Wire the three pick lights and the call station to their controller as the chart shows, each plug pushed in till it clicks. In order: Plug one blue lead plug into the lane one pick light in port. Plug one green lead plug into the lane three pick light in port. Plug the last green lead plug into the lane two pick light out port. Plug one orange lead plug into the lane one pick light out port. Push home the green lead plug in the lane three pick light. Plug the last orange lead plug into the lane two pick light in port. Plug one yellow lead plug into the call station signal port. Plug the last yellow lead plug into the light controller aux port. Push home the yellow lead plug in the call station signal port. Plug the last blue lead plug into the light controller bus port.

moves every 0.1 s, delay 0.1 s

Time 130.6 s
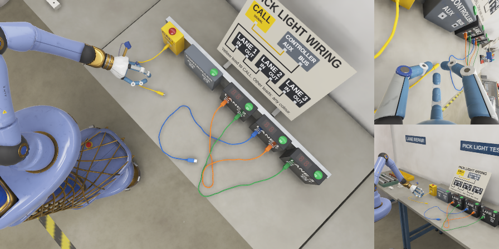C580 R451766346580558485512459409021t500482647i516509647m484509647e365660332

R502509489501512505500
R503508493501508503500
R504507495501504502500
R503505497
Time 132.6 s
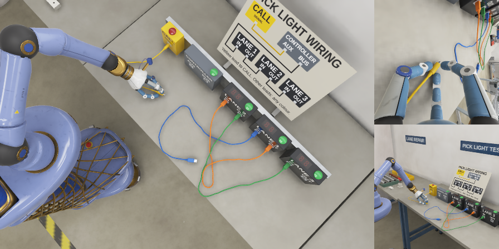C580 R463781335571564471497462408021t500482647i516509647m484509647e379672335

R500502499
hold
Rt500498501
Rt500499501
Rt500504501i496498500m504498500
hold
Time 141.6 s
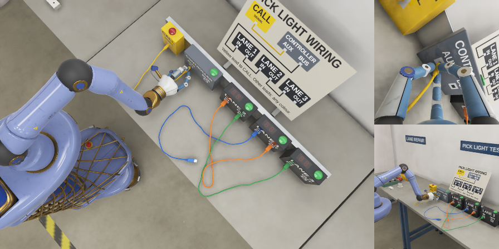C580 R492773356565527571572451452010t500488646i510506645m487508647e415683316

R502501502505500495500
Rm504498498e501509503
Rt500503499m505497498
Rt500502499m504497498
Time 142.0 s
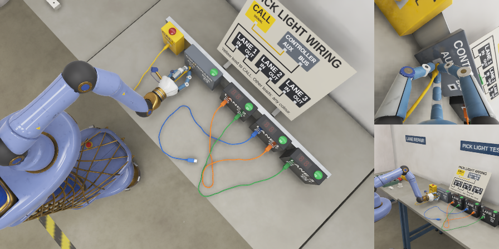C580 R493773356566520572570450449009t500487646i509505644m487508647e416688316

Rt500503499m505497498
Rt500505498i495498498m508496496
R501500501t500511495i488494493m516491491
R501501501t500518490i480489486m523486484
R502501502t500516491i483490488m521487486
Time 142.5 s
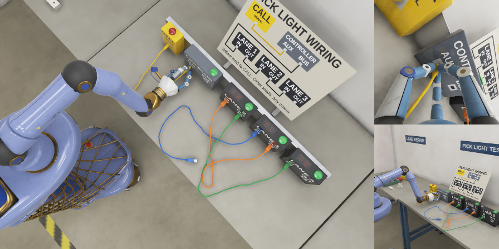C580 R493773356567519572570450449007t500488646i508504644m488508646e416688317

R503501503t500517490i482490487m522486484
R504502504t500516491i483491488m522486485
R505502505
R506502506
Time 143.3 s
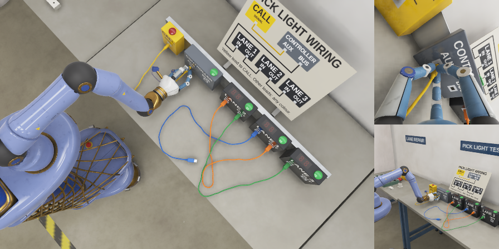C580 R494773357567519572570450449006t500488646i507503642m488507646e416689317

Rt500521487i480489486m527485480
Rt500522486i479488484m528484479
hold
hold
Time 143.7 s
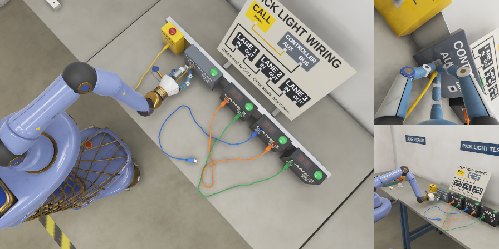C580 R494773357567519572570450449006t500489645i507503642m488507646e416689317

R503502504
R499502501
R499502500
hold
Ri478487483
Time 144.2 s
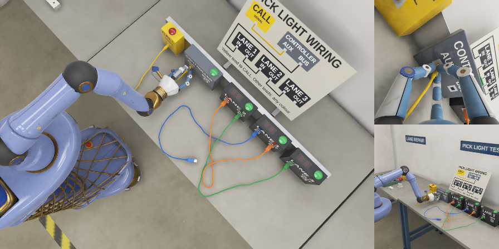C580 R494773357567519572570450449006t500489645i507504643m489507646e416688317

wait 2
R499501500
R498501499
hold
R498502499
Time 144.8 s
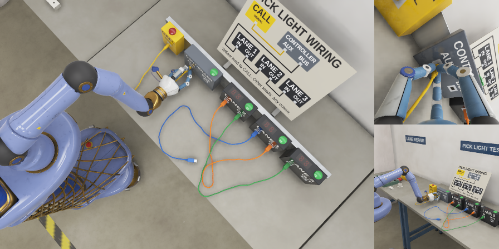C580 R494773357567519572570450449006t500489645i507504643m489508646e416688317

hold
hold
R499500500t500521487m526482479
R499499501
R499499501
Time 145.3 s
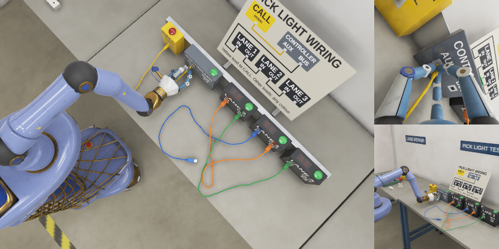C580 R494773357567519572570450449006t500489645i507503643m489508646e416688316

hold
hold
R500499500
R500498501t500521488i479489483m526483480
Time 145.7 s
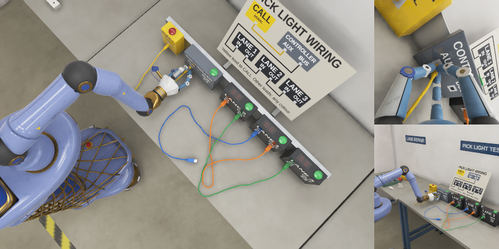C580 R494773357567519572570450449006t500489645i506503643m488507646e416688316

R501498502t500518489i481490486m523484483
R503498503t500515492i485492490m520487487
R504498505t500518490i483491488m522486484
R505499506t500520489i481490486m525484482
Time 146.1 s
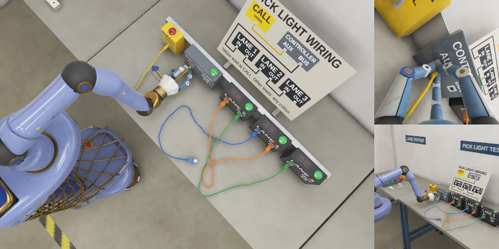C580 R494772357567520572570450449006t500488646i506503642m488507646e416687316

R506499507t500521488i480490485m526484481
R506499507
Ri481490486
R504499505t500520488m525485482
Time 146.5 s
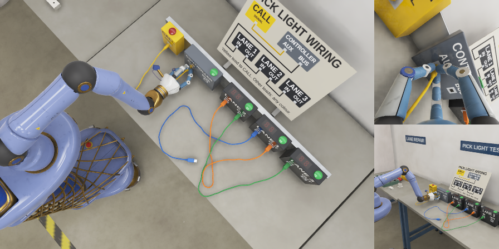C580 R495772358567520572570450449005t500488646i506503642m488506646e416688316

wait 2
R502499502
R500499501
R499499500
hold
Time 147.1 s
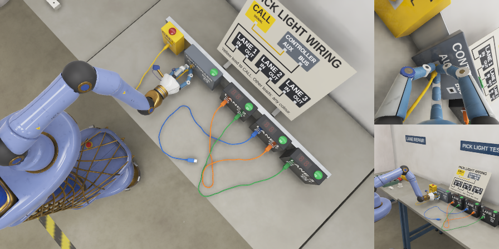C580 R495772358567520572570450449005t500488646i506503642m488506646e416687316

hold
R499499500
R498499499
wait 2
R499499500t500510495i490495494m513492493
Rt500501500i499500500m501500500
Rt500499500i501500500m499500500
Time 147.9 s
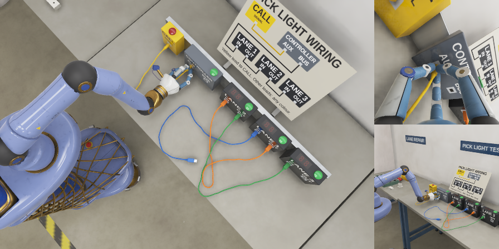C580 R494772358567520572570450449006t500488646i506503643m487507646e416687316

Rt500499499i501501499m499500499
R498498497t500498499i502501499m500500499
R494496495t500497500i502501500m499501500
R487491491t500491500i509505502m494504500e493488502
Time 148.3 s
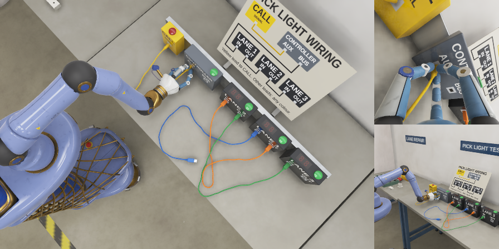C580 R494772358566519572570450449011t500486646i507504643m484508646e416687316

R479486490t500496501i506504503m497502500
R470483496498501501500t500494501i509505503m495503500
R463482505497502503500t500497500i507504502m498501500
R461486515497502503500t500497500m499501500
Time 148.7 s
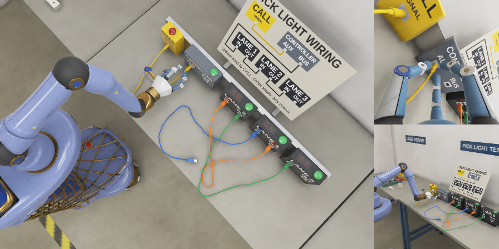C580 R485767354567521571570450449024t500479647i515508645m480511646e411679317

R462491522498502503500
R463495528498502504500i502501500e471483514
R466498530497502504500e471487515
R473501527497501503500
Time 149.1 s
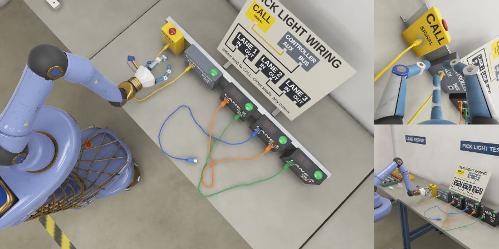C580 R469763363568527568571452449031t500476647i520511646m479512646e400669321

R482503521498501502500
R491503514
R496503509
R500503504
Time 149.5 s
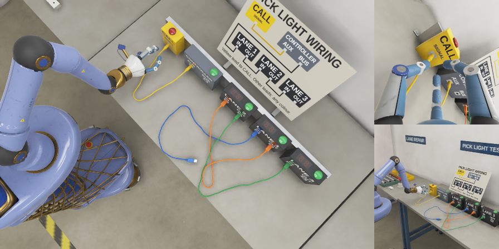C580 R460764372568531567572452449032t500476647i521512646m479512646e393667325

hold
R500501500
hold
hold
hold
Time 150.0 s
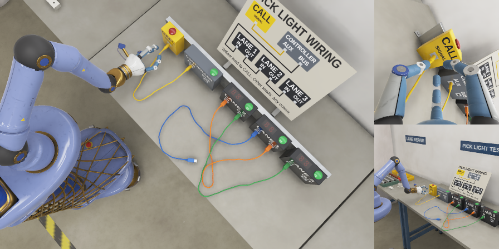C580 R460765373568531567572452449032t500476647i521512646m479512646e393668326

R504503504
R509506508
R514510513
R516513516
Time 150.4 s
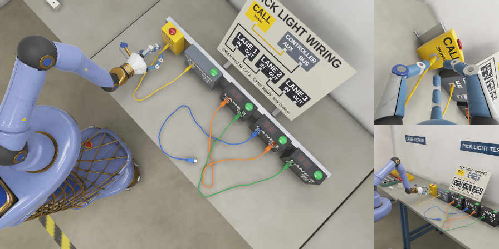C580 R462766375568531567572452449032t500476647i521512646m479512646e394670327

R515514515
R513512512
R508507507
R504503504
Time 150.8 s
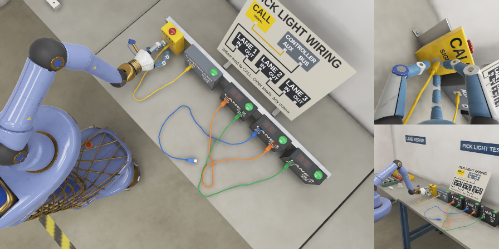C580 R469772382568531567572452449032t500476647i521512646m479512646e397677329

hold
R501501500
Rt500503500i498499500m502499500
R500500500t500503499i497499499m503498499
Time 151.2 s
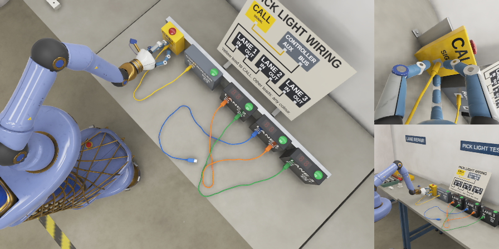C580 R469773382568531567572452449032t500476647i521512646m479512646e398678329

Rt500510496i488493495m513493494
Rt500502500i498499500m502499500
Rt500505498i494496497m506496497
Rt500511495i487493493m513492493
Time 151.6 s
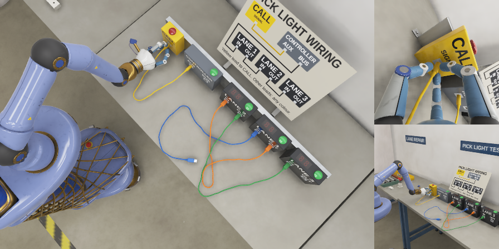C580 R469773382568531567572453449018t500483645i514508644m486508644e398678329

hold
Rt500515492i485491490m518489488
Rt500512494i490494494m514490491
Rt500510495i491495495m513491492
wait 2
R501499501
R502499502
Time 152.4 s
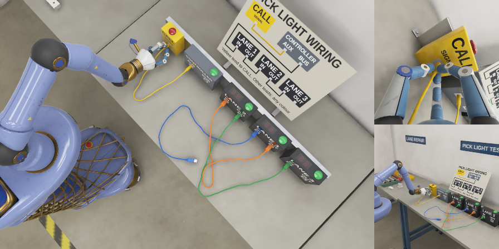C580 R469773382568531567572453449007t500487644i508505641m490507643e398678329

R503500503t500512494i490494494m514489490
R504500504t500514493i488493492m517488488
R505500504t500516491i485492490m519486486
Rt500517490i484491489m520486485
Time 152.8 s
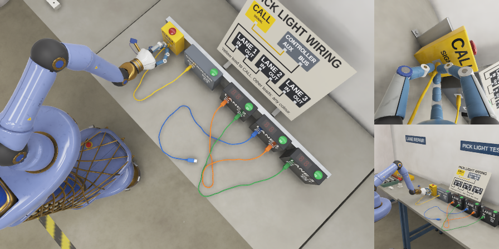C580 R470773383568531567572453449007t500487644i508504641m490506643e398678329

R504500504
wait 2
R502500502
R500500500
R500500500e497500502
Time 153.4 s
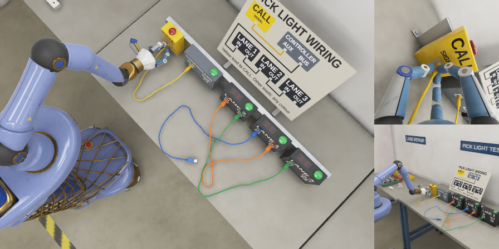C580 R470773383568531567572452449007t500487643i507504641m490506643e398678329

R500500500
Rt500515492i487493491m517486487
R500500500t500510495i492496496m512489492
hold
Rt500511494i492496495m512489491
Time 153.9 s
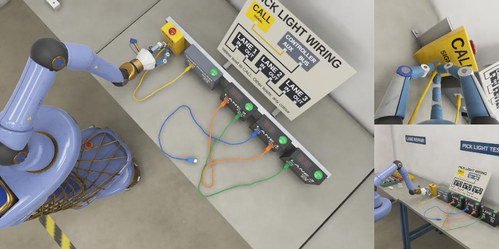C580 R470773382568531567572452449007t500486644i508504641m489506643e397678330

R500500500
R499500499
hold
R498500499t500512494i491495494m513488490
Rt500514492i488493492m516486487
Rt499517491i486492490m518485485
Rt499518490i484491489m520484484
Rt500513493i488493492m515488489
R500500499t500504498i496497498m505495497
R500500500t500499500i501500500m499500500
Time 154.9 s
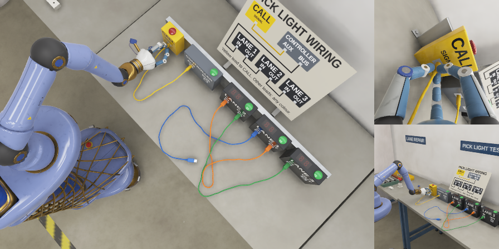C580 R469773382568531567572452449007t500487644i507504642m489506643e397678330

Rt500499500i501501500
R499499499t500498500i502501500m499501500
R497498497t500498500i502501500m498501500
R494495492t500498499i502501500
R491491483i502501501
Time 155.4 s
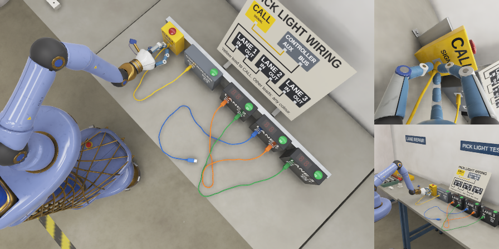C580 R469772382568531567572453449012t500483645i510505642m487508644e397678329

R490488472500501500500t500497501i505503502m497502501
R492488460499504502500t500496502i507504503m496502502
R495489451497508503500t500496502i507504503m495502502
R499490447496511504500i505503503m496502502e495478487
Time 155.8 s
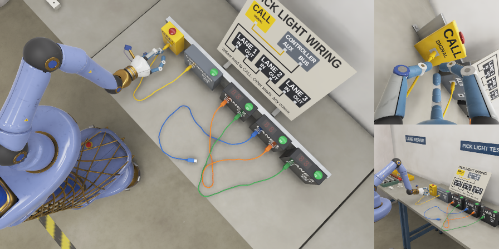C580 R465768370569532565571453448020t500480645i514508644m484509645e396671325

R501493447496512504500m498501501
R503495446497513505500
R506496445497513505500
R507497446497513505500
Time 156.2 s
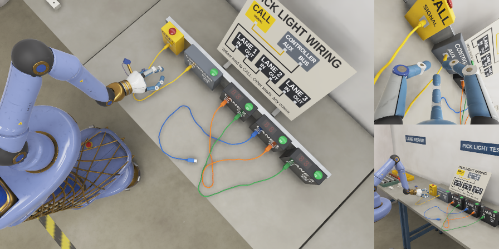C580 R465765347576540551565454439028t500478646i519511646m481511646e395662319

R506498446497513506500
R507498446497513506500
R508499446497513506500e503490484
R509500446498513506500e504491484
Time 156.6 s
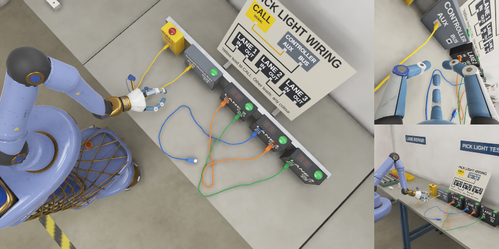C580 R469764324581548535556456430028t500478646i519511647m481511646e398656311

R508500448498512506500
R509500447498512506500
R510501447498513506500
R511503448499513506500
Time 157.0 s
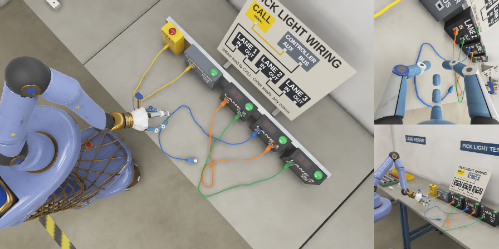C580 R473765300581556519546459422028t500478646i519511647m481511646e400653303

R511503448499512506500
R512505448499512506500
R513507451499512506500e513504484
R513509459500510505500e513507487
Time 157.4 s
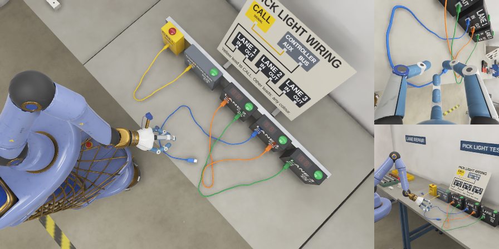C580 R478767277578563504535461415028t500478646i519511647m481511646e405652294

R511509470500507503500e513508490
R508508482500504502500e510507494
R506506492
R503504498
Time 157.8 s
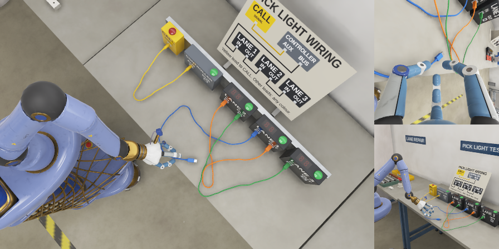C580 R483771264574567495528463411028t500478646i519511647m481511646e411655289

R502502500
hold
hold
hold
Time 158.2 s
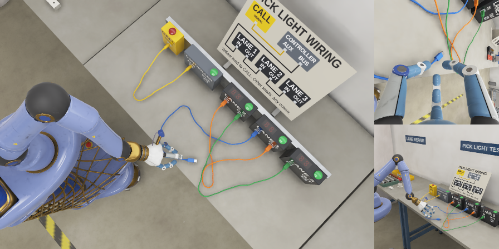C580 R484772263574567495528463411028t500478646i519511647m481511646e412656289

R506501499
R513504497500501500500
R522508496500503500500
R527512495500504500500
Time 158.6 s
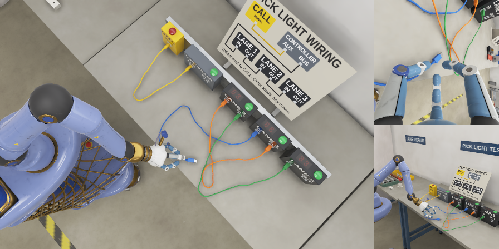C580 R487773262574567494527463411028t500478646i519511647m481511646e413657289

R525516496
R518517497500501500500
R510513498
R504507500
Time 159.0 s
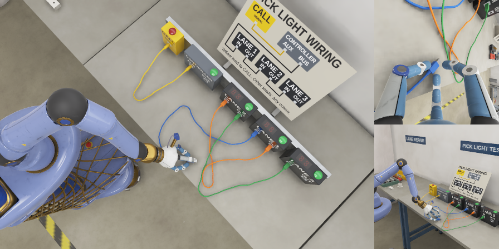C580 R497780261573567492524463410028t500478646i519511647m481511646e419665288

R501503500
R500503500t500502500i498499500m502499500
Rt500503501i496498500m504498500
Rt500503501m504498500
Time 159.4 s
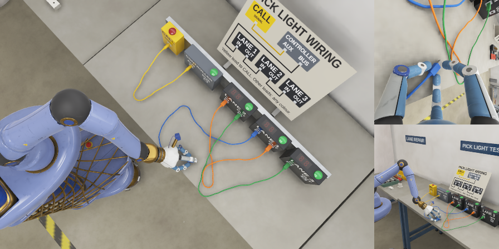C580 R497781261574567492524463410025t500480646i518511647m482511646e421667288

R500502499t500503501i496497500m504497500
Rt500504501i496497500m504497500
Rt500504498i493496496m507496496
Rt500509495i486492492m515491491
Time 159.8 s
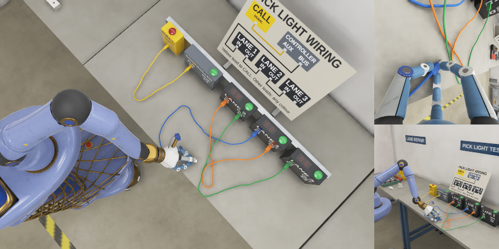C580 R497781261574567492524463410016t500485647i513507647m485509647e421667288

Rt500512492i484491489m518488487
Rt500510494i491495494m513488491
Rt500509496i495498498m511488493
R500498501i497498499
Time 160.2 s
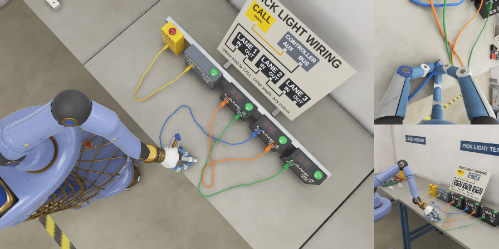C580 R498782261574567492524463410007t500486645i505502641m488510645e421668288

R500492502t500510496m512487492
R500485505500499500500
R501477512500495499500
R501473521500491499500i498500499m511487492
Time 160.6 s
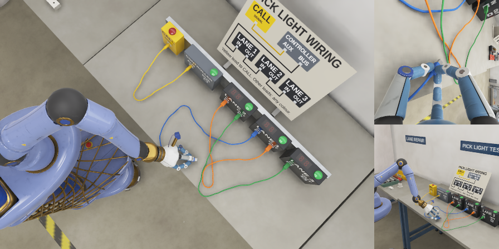C580 R497777262574567493525463410007t500486646i504502641m488509646e419665288

R501474532500486500500
R501479541500484500500i497499499m511485492e486483498
R501485545500483500500t500512494i496498498m512484490e490489501
R501490548500483499500t500510495i499500500m509486492
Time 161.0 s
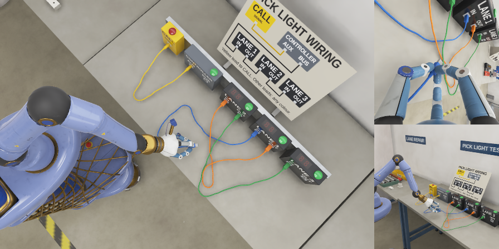C580 R498767277574566508542462417007t500486646i504502641m488509646e413656287

R501493547501483499500t500511494i498500499m511485491
R500495548501483500500t500510496i501501501m509486493
R499497548501483500500t500511495i499500500m511485492
R498500548501483499500t500512494i498499499m512484490
